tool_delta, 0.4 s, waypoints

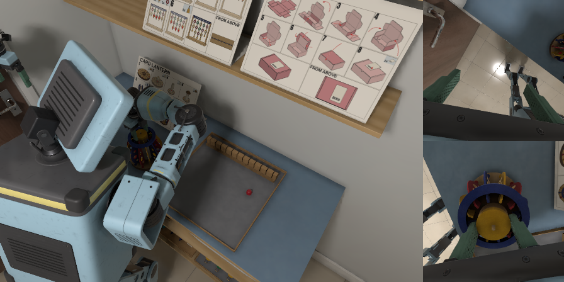R -318 980 878, 0 100 0, 59 0 81, 54. L -747 694 888, -1 100 0, 97 1 -26, 110. Base. Camera 1157, 0 76 65, 100 0 0

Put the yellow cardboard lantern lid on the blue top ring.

R499501501500500500512 L500500500 B500500500
